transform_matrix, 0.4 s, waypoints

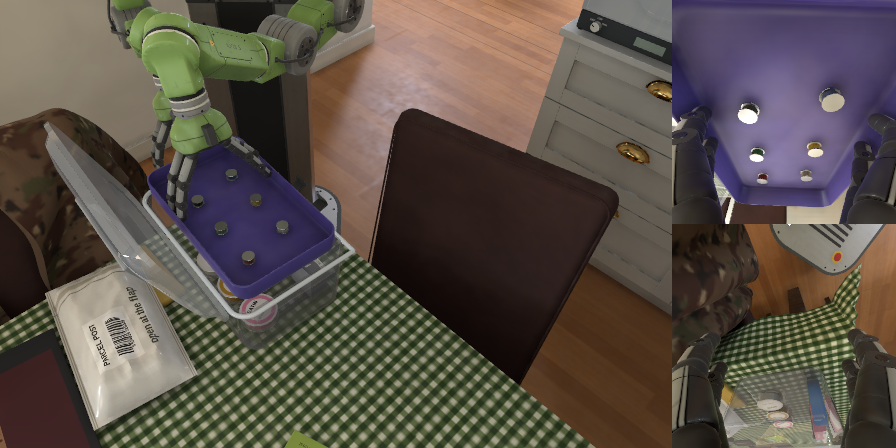R 293 -79 78, 23 13 -97, -48 88 0, 126, tips 18 -74 147, 18 74 147, -18 74 147, -18 -74 147. L 499 31 176, 23 17 -96, -65 76 -2, 126, tips 18 88 135, 18 -81 144, -18 -81 143, -18 87 141. Camera 1166 256 846, -67 -2 -75, -3 100 0
right matrix: -0.845 -0.484 0.228 0.293 -0.467 0.875 0.127 -0.079 -0.261 0.001 -0.965 0.078; gripper: 0.126; thumb: 0.018 -0.074 0.147; index: 0.018 0.074 0.147; middle: -0.018 0.074 0.147; ring: -0.018 -0.074 0.147
left matrix: -0.721 -0.654 0.230 0.499 -0.632 0.756 0.170 0.031 -0.285 -0.023 -0.958 0.176; gripper: 0.126; thumb: 0.018 0.088 0.135; index: 0.018 -0.081 0.144; middle: -0.018 -0.081 0.143; ring: -0.018 0.087 0.141

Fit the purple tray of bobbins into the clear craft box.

right matrix: -0.853 -0.472 0.224 0.293 -0.456 0.882 0.122 -0.079 -0.255 0.002 -0.967 0.078
left matrix: -0.721 -0.653 0.231 0.499 -0.631 0.757 0.169 0.032 -0.285 -0.024 -0.958 0.175; thumb: 0.019 0.124 0.097; index: 0.018 -0.128 0.091; middle: -0.018 -0.128 0.091; ring: -0.018 0.113 0.113
